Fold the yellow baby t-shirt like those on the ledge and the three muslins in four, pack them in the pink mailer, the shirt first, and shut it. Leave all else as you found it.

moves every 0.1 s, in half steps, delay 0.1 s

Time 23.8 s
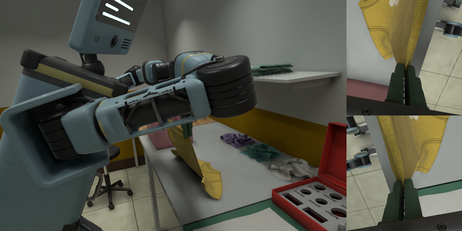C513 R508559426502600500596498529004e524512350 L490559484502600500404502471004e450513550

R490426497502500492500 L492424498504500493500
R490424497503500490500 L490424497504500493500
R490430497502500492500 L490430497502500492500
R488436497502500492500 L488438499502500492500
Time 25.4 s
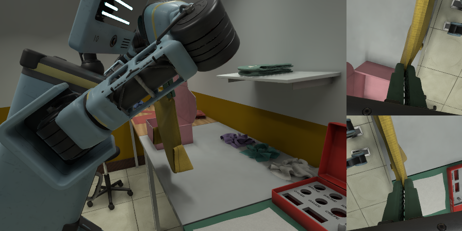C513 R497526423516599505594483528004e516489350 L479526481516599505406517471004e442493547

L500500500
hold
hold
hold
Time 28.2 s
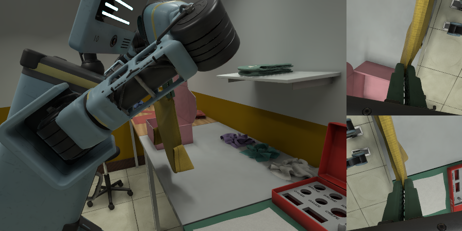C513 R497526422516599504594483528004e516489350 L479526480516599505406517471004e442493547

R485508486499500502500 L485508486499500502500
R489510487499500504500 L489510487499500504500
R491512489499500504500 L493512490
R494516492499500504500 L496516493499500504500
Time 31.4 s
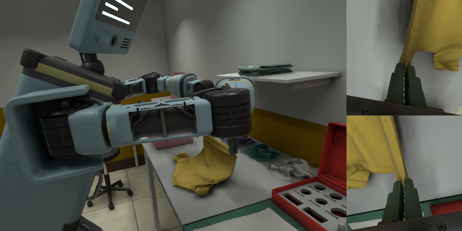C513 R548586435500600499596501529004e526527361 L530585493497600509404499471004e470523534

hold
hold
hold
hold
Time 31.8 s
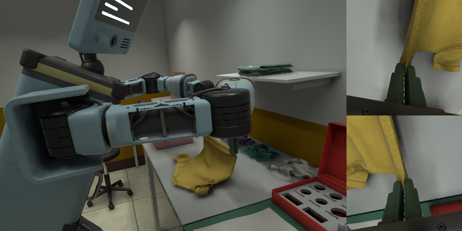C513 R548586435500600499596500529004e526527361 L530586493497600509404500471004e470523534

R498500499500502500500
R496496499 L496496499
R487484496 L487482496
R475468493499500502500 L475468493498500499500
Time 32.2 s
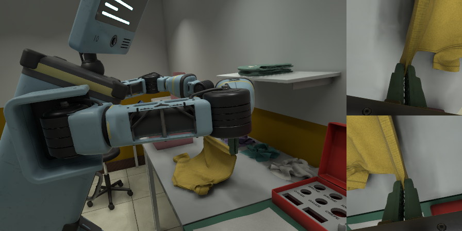C513 R548585435500600499596500528004e526527361 L530585493497600509404500471004e470523534

R465456490e498470485 L465458490498500501500
R460452487499500502500 L460452489497500503500
R454448485499500504500 L454448487495500503500
R450444484 L450446484
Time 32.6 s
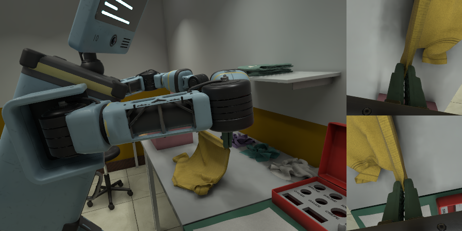C513 R541577433499600499596501528004e526522357 L523577491496600508404499471004e467519538

R448438486499498504500 L448440486496500501500
R444438484499498504500 L444438484495500503500
R440438483498500506500e497484489 L440438483495500505500e475466514
R437438480e492462485 L438436483495500505500e484476506
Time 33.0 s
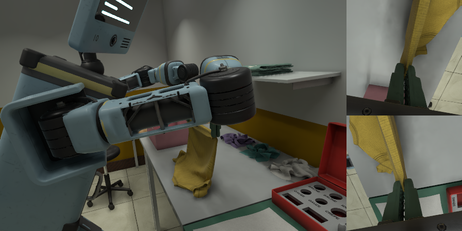C513 R530564429497600499596503529004e525516353 L512564488495600504404497471004e461514542

R437438480498500506500 L436438482495500503500e473470513
R436436482 L434440482495500503500e472466513
R434440482498500506500 L434442482495500505500e475468510
R435444480496500505500 L436444482494500507500e477474508
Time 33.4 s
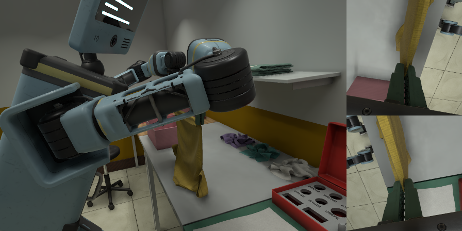C513 R517550425494600498596506529004e523508350 L499550484494600500404494471004e456507545

R437444480495500509500 L436444482495500509500e480472505
R434446482496500513500 L436446482497500512500
R436446482496500515500 L439446481496500513500
R439452481496500515500 L438452483496500515500
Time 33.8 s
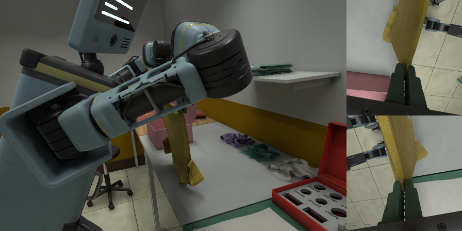C513 R503538421488599496595513528004e521501349 L485538479488599496405487471004e451501546

R443460482496498513500 L442460484496500515500
R446470485496498513500 L446470485496500513500
R450482486497500512500 L452484485497500512500e487484501
R456494488497500512500 L456494488497500512500e489490501
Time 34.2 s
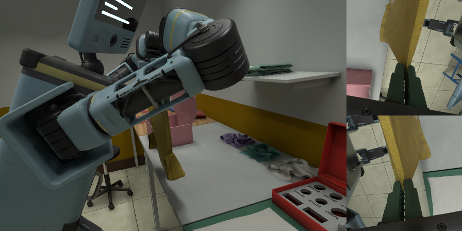C513 R490530417478597493593523528004e520497349 L472529476478597493407477472004e449497545

R462500487495500509500 L461500489497500510500
R467504491495500509500e499496498 L465504490498500508500
R471506492498500508500 L471506492498500508500
R474508491498500506500 L475508493498500506500
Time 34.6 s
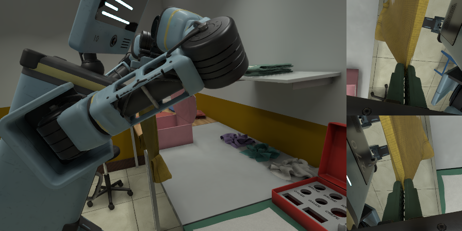C513 R481529415471595491591530527004e519496349 L463529473471595492409470472004e447496546

R479508494498500506500 L479510494498500506500
R485512496 L483512495498500506500
R492518498499500504500 L492518498
R498524499 L498524499
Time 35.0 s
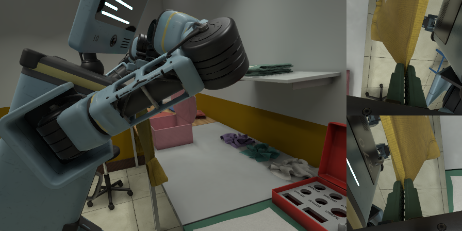C513 R477531414468594490590534527004e520497348 L459531472467594490410466473004e447497546

R500528500 L500528500
R500532500 L500532500
R500536500 L500536500
R502538501 L502538501
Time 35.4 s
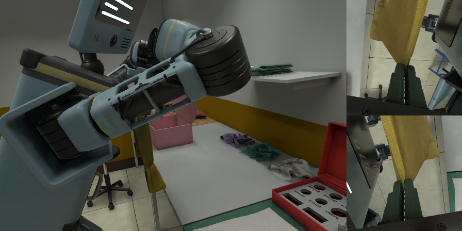C513 R476537413467594489590535527004e521501348 L458537471467594490410465473004e448500547

R502540501e504514495 L502538501e501512504
R502542501 L502540501
R502544501 L500544500
R502546501 L502546501
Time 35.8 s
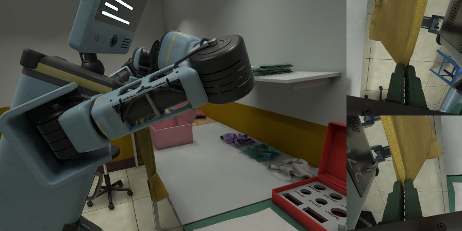C513 R476546413467594489590535527004e522505348 L459546472467594490410465473004e449504548

R502546501 L502546501
R504548499501500498500 L504548501
R508550502501502496500 L508548502501500496500
R513550504502502494500 L513550504502500494500e503518503
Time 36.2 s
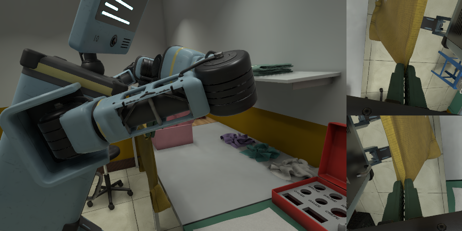C513 R477556413467594489590534527004e524511348 L459556472467594490410465473004e450509549

R525550507502500494500 L525552507502500494500
R537552510502500494500 L535552510500500494500
R544552512502500492500e502520499 L542550512500500492500
R548550513502500492500 L548548513502500492500
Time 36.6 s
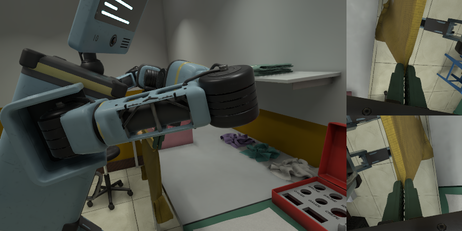C513 R482567415471595491591531527004e525517347 L464567473471595491409469473004e451515550

R548546513503500490500 L548546513505500491500
R548546513503500488500 L548544513505500489500
R550544516505500489500 L552544514505500489500e509512496
R553544517505500489500 L554544515505500489500
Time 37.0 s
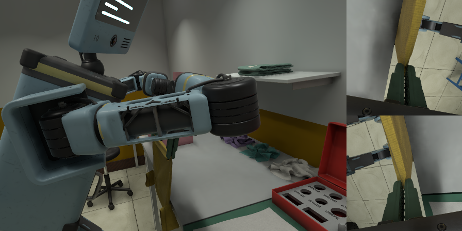C513 R492578418477597492593524528004e525521347 L474577476477597494407476472004e453520549

R558542516503500488500 L558542516505500489500
R560542517504500487500 L560542517505500489500
R561540519504500487500 L562540517506500487500
R563538520504500487500e502510509 L562538517506500487500
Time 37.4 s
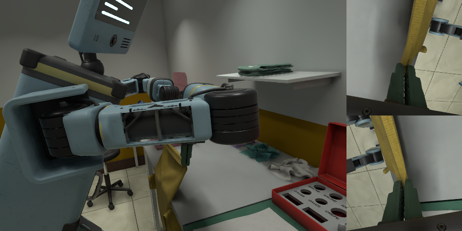C513 R504587422486599495595515529004e526526348 L487587480484599498405484471004e456523548

R563536520504500487500e502508509 L561536519506500487500
R564534518503500488500e502510509 L561534519506500487500
R562534517503502488500e502512509 L562532517505500489500
R560530517503502488500 L562528517507500490500
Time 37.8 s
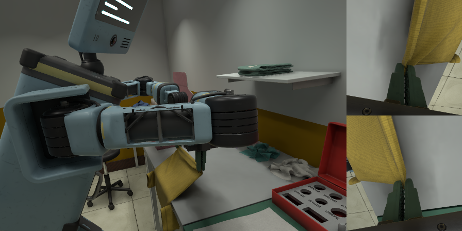C513 R518595426494600498595506529004e526528351 L500595484493600502404494471004e459527545

R559526519502500492500 L560526517506500493500e522504479
R559524519 L560526517505500497500
R559524519 L560524517504500501500
R560524517 L560524517504500501500
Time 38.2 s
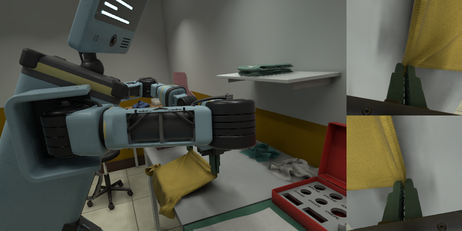C513 R531601429499600499596501529004e526531354 L513601488498600506404500471004e464529541

R558522516502500499500 L558520516504500499500
R555520517 L555520517504500501500
R554518515 L554518515504500501500
R552518514e500506531 L550518514504500499500
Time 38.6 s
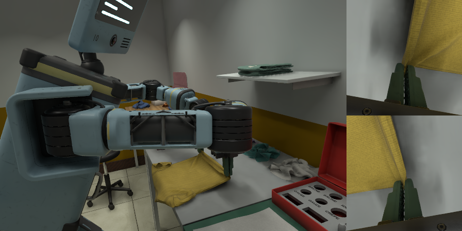C513 R543606433499600500596501529004e526535360 L525606492496599509404499471004e470532535

R548516513 L546516513504500499500e520504472
R542510514 L542512514504500501500
R536510512 L540508511
R535510510 L535510510
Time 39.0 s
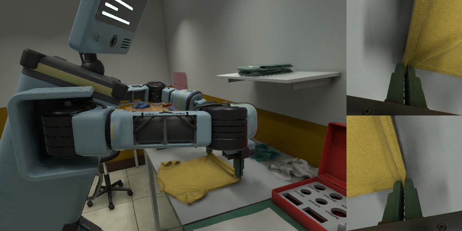C513 R554609436499600499596501529004e526537366 L536609495496599512404499471004e475534528

R531508509 L531508509502500499500
R525506509 L525508507
R515504504 L513504504
hold
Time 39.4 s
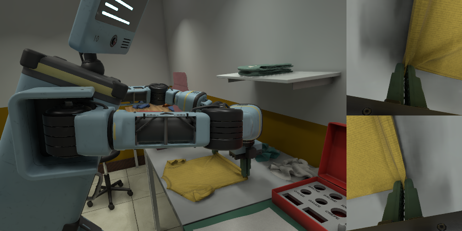C513 R560611438500600499596501529004e525539372 L542611497495599514404500471004e478536523

hold
L500500500
hold
hold
R504504501 L506504500
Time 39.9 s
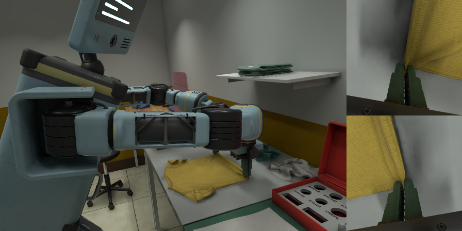C513 R561611438500600500596500529004e525539372 L543611497496599514404500471004e478536523

R510506503 L510506501
R512508503 L512508503
R512506503 L511508505
R509506505 L512506503
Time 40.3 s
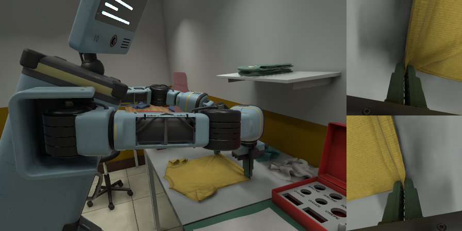C513 R562612439500600499596500529004e525540374 L544612497496599514404500471004e479537521

R509504505500500500516 L512504503500500500516
R512504503 L512504503
R513504504 L513504504
R515502504 L515502504
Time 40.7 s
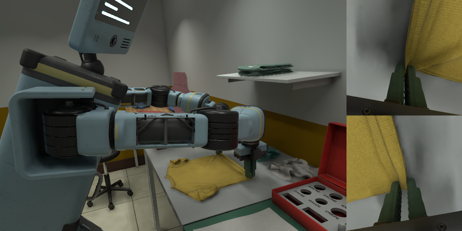C513 R565613440500600499596501529018e524541377 L547613498496599513404500471004e480538519

R517500505 L517502505
R519502505 L517502507
R519502507 L519502505
R519500505501500498500 L519500505501500498500
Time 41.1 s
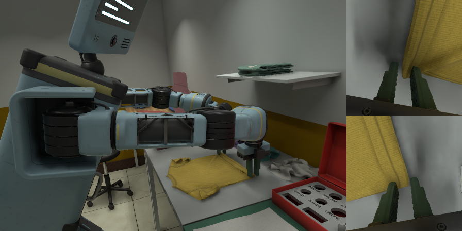C513 R568613441499600499596501529020e523542381 L550613499495599514404500471020e481539515

R521500506501500496500 L521500506501500496500
R524500505502500494500 L523500506
R521500508 L521500506501500496500
R519500505501500496500 L519500505501502496500
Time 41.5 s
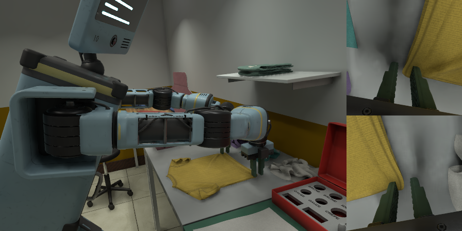C513 R573613442502600500596498529020e521542385 L555613501497599514404501471020e483540511

R515500506501500496500 L517500505501502496500
R510500503 L510500503
R504500501 L504500501501500498500
hold
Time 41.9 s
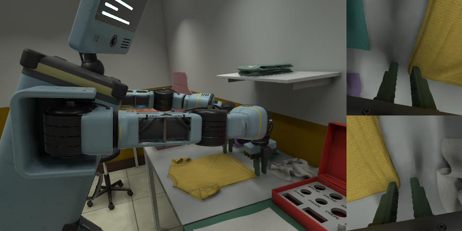C513 R576613443504600501596496529020e520543389 L558613502499599515404504472020e484541508

hold
R506500502502500494500 L506500502501500496500
R513500504503500490500 L512498503502500492500
R515498504503500490500 L515498504503502490500
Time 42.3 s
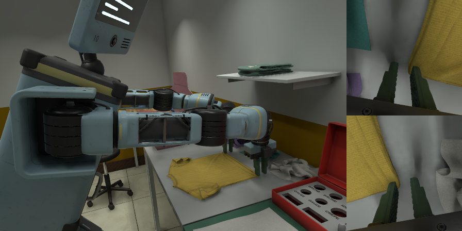C513 R576613443505600501596495529020e520543389 L559613502501599515404505472020e484541508

R515498504503500490500 L515500504503502488500
R517500505503500490500 L515500504503502490500
R520500503502500492500 L519500507502500492500
R519500505502500492500 L521500506502500492500e503494488
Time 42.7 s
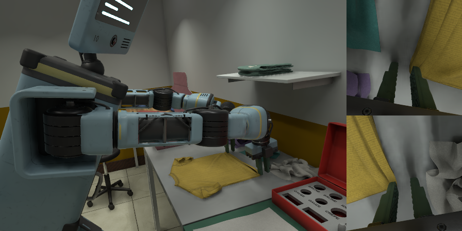C513 R580613444513599503595487529020e521543388 L562613503508598517404513473020e484541509

R517500505502500492500 L517500505502502492500
R513500506502500492500 L513498504502502492500
R508498502502500492500 L508498502502500492500
R504490501502500492500 L504492501502500492500
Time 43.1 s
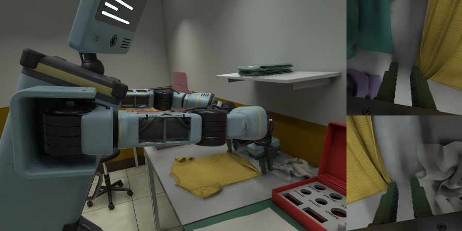C513 R584613445518598505594481529020e520543389 L566613504514597519405519474020e484540508

R502482501502500492500e511480476 L502482501502502492500
R500472500502500494500 L499472502502502494500
R500464500502500494500 L500464500502500494500
R500458500502500494500 L500458500502500494500
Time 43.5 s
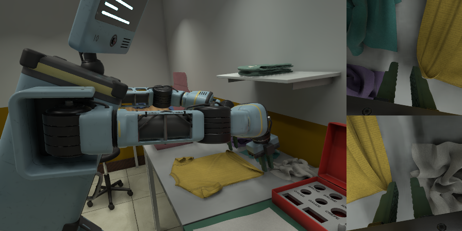C513 R584609446523597506593476528020e522539385 L566609504519596520406524476020e483537512

R500456500 L500456500
R500472500501500498500 L499472502501500498500
R500490500
hold
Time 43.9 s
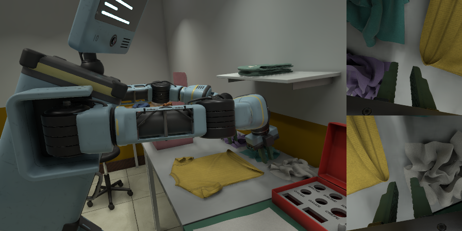C513 R584601446526596507592473528020e524535381 L566601504522595521407527476020e482532516

hold
hold
hold
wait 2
R487498503 L499500498498494499500
